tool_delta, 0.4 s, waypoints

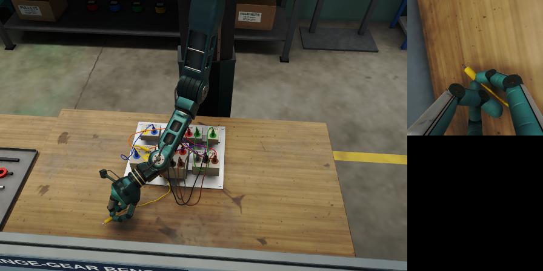R -298 982 465, -49 79 -37, 63 61 48, 16, tips 0 30 106, 8 5 149, -9 5 149. Base. Camera 1866, 0 77 63, 100 0 0

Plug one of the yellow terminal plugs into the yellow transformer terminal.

R500498498500500500485t500500500i495497497m505497497
